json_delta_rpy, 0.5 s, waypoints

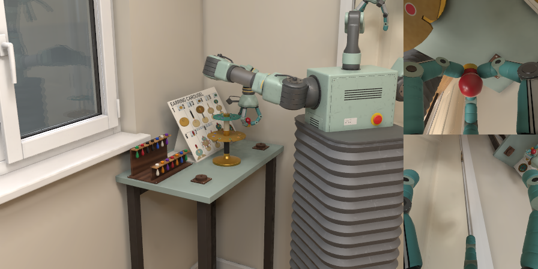R 206 -162 616, 42 0 -91, 65 70 30, 142, tips 0 -82 147, 71 41 147, -71 41 147. L 513 217 136, -2 2 -100, 95 30 -1, 21, tips 0 18 131, 16 -9 131, -16 -9 131. Base. Camera -1546 959 729, 93 -24 -28, -25 -97 -2

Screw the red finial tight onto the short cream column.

{"right": {"position": {"x": -0.6, "y": 1.1, "z": 0.0}}, "left": {"position": {"x": -30.4, "y": 50.5, "z": 81.1}, "rotation": {"roll": -0.2, "pitch": -1.4, "yaw": 66.9}, "grip": 0.04, "thumb": {"thumb_x": 0.0, "thumb_y": -10.7, "thumb_z": -6.9}, "index": {"index_x": -15.9, "index_y": 8.2, "index_z": -11.1}, "middle": {"middle_x": 15.0, "middle_y": 8.2, "middle_z": -11.1}}}
